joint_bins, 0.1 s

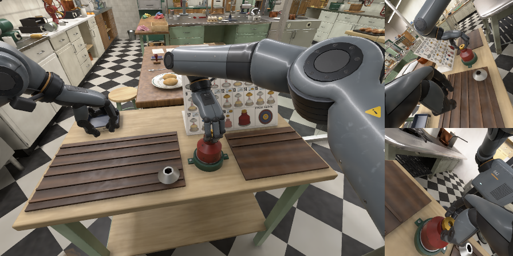R joints 113 19 -107 55 144 -112 -154, 555 -34 131, 0 -1 -100, -91 -40 1, 33, tips 16 23 123, 26 71 124, 6 75 125, -14 66 121. L joints 10 88 13 129 105 -72 -1, 474 267 198, 0 0 -100, -71 71 0, 19, tips 17 -29 124, 25 -65 125, 6 -64 124, -13 -40 67. Torso joints 579. Base. Head 3 40. Camera 136 5 494, 77 4 -64, 6 -100 0

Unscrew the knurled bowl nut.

122 139 138 131 133 136 163 128 128 126 128 128 131 128 128 130 128 128 131 128 129 129 127 128 128 128 128 51 128 128 128 128 128 128 128 128 128 128 128 128 127 128 128 128 128 128
